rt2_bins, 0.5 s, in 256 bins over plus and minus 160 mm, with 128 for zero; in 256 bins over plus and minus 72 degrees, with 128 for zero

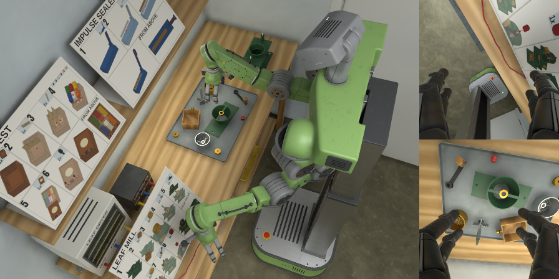R 518 -196 169, 0 0 -100, -9 100 0, 95, tips 18 -56 147, 18 55 147, -18 55 147, -18 -55 147. L 309 451 148, 0 0 -100, 82 -58 0, 126, tips 18 74 147, 18 -74 147, -18 -74 147, -18 74 147. Base. Camera 40 807 1580, 25 -46 -85, -93 -36 -8

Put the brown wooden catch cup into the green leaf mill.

0 153 141 116 128 128 134 131 128 137 128 128 113 128 128 113 128 128 143 128 128 128 128 128 128 128 0 128 128 128 128 128 128 128 128 128 128 128 128 128 128 128
